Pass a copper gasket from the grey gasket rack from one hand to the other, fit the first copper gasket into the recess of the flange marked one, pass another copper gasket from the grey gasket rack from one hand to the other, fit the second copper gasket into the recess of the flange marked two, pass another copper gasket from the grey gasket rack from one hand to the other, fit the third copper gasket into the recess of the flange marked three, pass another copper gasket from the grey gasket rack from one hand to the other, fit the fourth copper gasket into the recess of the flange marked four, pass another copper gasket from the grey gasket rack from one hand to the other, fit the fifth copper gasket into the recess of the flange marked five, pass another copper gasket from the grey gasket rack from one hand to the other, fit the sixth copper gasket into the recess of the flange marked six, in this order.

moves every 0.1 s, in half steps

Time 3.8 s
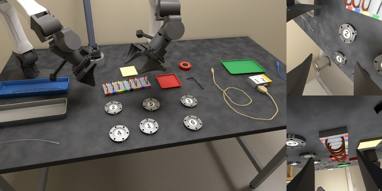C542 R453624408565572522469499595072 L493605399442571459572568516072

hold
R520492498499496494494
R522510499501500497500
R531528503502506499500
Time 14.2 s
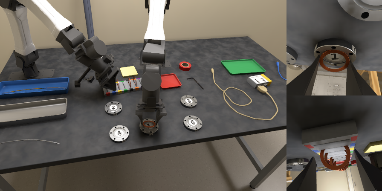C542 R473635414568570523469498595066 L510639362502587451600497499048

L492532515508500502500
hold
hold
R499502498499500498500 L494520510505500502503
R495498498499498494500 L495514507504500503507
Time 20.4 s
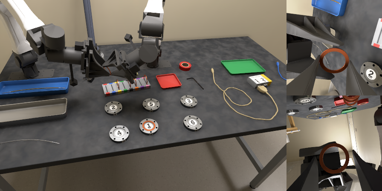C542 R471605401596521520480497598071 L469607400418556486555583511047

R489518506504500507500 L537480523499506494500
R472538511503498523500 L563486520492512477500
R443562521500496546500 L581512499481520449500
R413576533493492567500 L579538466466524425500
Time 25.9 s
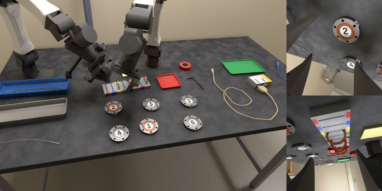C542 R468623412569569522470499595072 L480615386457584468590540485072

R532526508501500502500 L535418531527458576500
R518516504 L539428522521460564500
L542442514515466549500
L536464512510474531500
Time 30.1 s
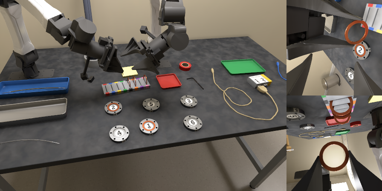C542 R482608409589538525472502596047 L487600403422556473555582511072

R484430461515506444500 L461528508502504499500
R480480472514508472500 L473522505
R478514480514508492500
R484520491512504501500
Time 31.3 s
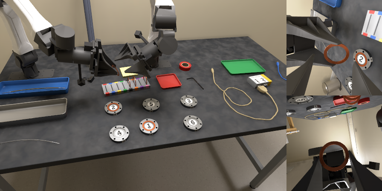C542 R478606402596521521480497598047 L480605403420555475554583511066

L470528482501498506500
L478524485501498502500
L484520491503498501500
L489518497504500500500
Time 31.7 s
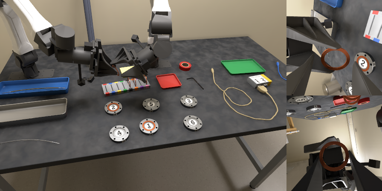C542 R478606402596521521480497598047 L477608401419553475553584510066

L492518502
hold
hold
hold
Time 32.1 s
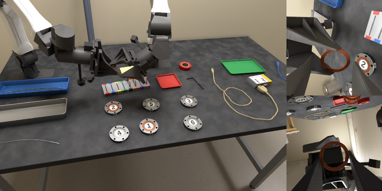C542 R478606402596521521480497598047 L476608401419553475552585511066

L497514504504498498480
hold
hold
L496510502504500498500
L498510501504500498497
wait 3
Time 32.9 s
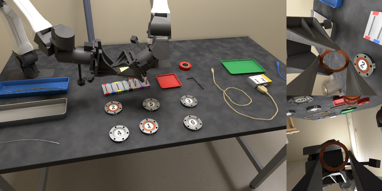C542 R478606402596521521479496598047 L476609401419553475552584511047

R498508501503500501513
hold
hold
hold
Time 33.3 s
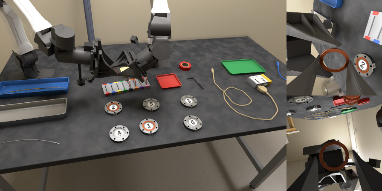C542 R478606402596521521479496598060 L476609401419553475552584511047

R496512500502500504512 L510500515504502498500
R492522502502500508500 L532484537504508495500
R481540506499502523500 L571486551507508483500
R460566515494502549500 L618500550510506460500
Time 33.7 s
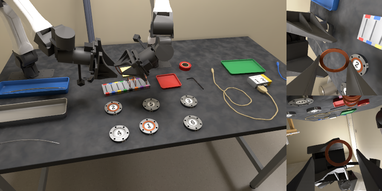C542 R478607402595522521479496598072 L479609404420556477554583513047

R440588528488500575500 L657516529505498438500
R427596542480492593500 L678538506501488422500
R440580553474486591500 L689552491497480415500
R470564555470484580500 L696556476493476415500
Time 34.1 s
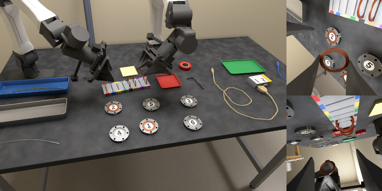C542 R473617409581554521477496597072 L504611403444577469576562518047

R506560549475486559500 L702550466490474414500
R542558541484490534500 L705540459488472415500
R554552528492494515500 L704536458487472416500
R554540516497496504500 L705536462487470416500
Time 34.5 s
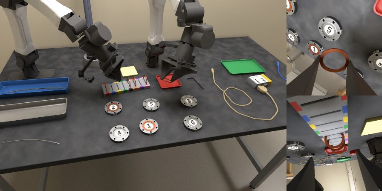C542 R479624417568569523470497595072 L530618399479589460590534529047

R548524508 L699534465488468418500
L689536466487466421500
L653550472488466431500
R525490496 L601564477490472448500
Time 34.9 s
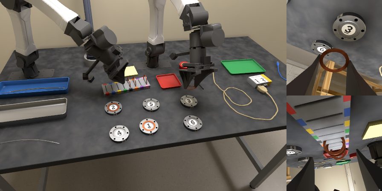C542 R482627418568569524469497595072 L553623395516587454591506541047

L552572488495480466500
L517572498499488482500
L494562506503494494500
L481550510507498501500
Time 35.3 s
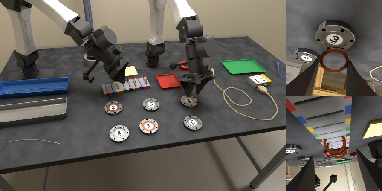C542 R482627418569569524470497595072 L556633397525586456589497546047

L481536510506500503500
L486524508
hold
hold
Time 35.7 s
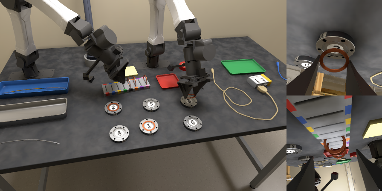C542 R482627418569569524470497595072 L554635398524588458589497545047

hold
R515512499499502498494 L496520497501506502500
R519526501 L495528496501510502500
R538536507500502496500 L495536496
R556542511499502494500 L494538501504506503500
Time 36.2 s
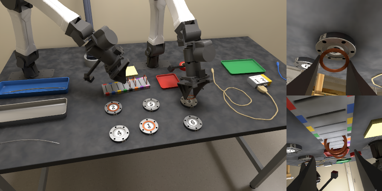C542 R484628418569568524469498595066 L554637397523588458590497544047

R555544513 L490532510506504503500
R548536513 L487524518510502506500
R541518508497502495500 L485520522512502505500
R533506503497504495500 L484522525513502507500
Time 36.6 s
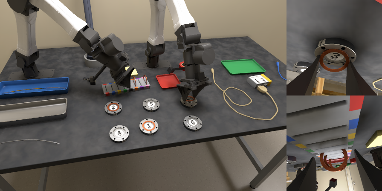C542 R488635421568569525469497595066 L554639398523588458590497543047

R529502498498502496500
R522502499
R518504499
hold
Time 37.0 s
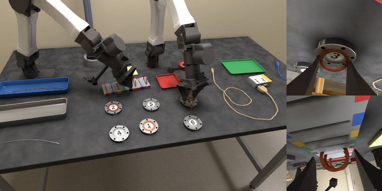C542 R490635421569568524469498595066 L554639398523588458590497543047

hold
L487522523512502505500
L491522521511500503500
L493524517510500501500
L495524512507498501500
L495526512
L495528512
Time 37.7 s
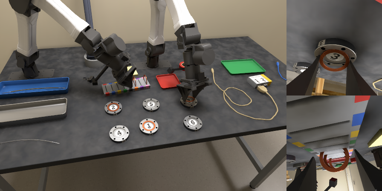C542 R490635421569568524469498595066 L554639398523588458590497543047

L494526515
hold
hold
R513504500499502498479 L496516509505498502503
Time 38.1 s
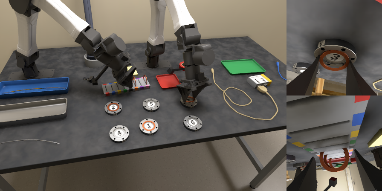C542 R490635421569568524469498595064 L554640397523588458590497543047

L497508504503498501507
hold
R513504500499502498497 L500508504
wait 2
R507480501500502500500 L493476508504500503500
R505456502502502499500 L480444513506502511500
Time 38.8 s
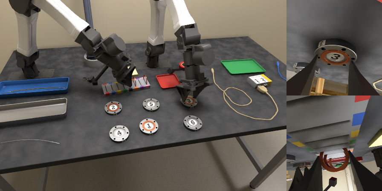C542 R490635421569568524469498595047 L554640397523588458590497543054

R509422504505500493500 L438410524509508529500
R518384504509498479500 L391380529508514553518
R526332493513494445500 L344372535505522577500
R529290478519492410500 L304382545507528596500
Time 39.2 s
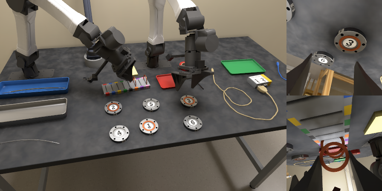C542 R491624420574562526468497595047 L544624398504590457592513537072

R504286452520494394500 L294398548510530602500
R467320434519500396500 L301404544509528600500
R447380435516504421500 L317406531507526596500
R439432446515506444500 L330404517504524591500
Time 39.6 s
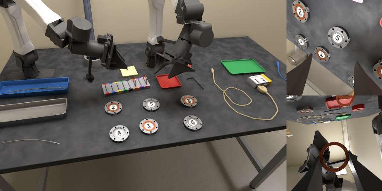C542 R485604408594525525474502597047 L519612403461584463583549525072

R447474461513506470500 L340402507500522589500
R454498470511508487500 L347402499498522585500
R469500485508506493500 L355414492493520576500
R482494496504502495500 L364428485490518565500
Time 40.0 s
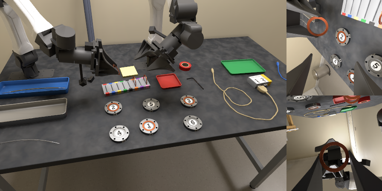C542 R479606403596519520480498598047 L498601404430565469564575516072

L381460478488514545500
L402494478491508525500
L427520492498506508500
L452528503502504499500
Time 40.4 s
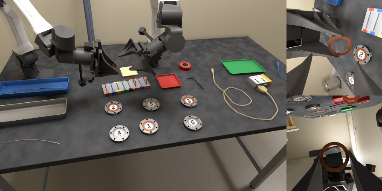C542 R478606403596518520480497598047 L484601403420555475554583510072

L474524507502502495500
hold
hold
hold
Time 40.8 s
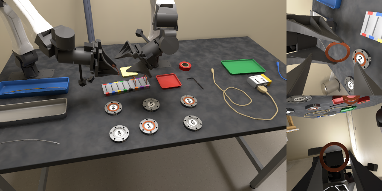C542 R478606403596518521480497598047 L482603404421556476556582511072

L491512496500500504494
L482522492499500512500
L473528487499500514500
L469530485499500514500
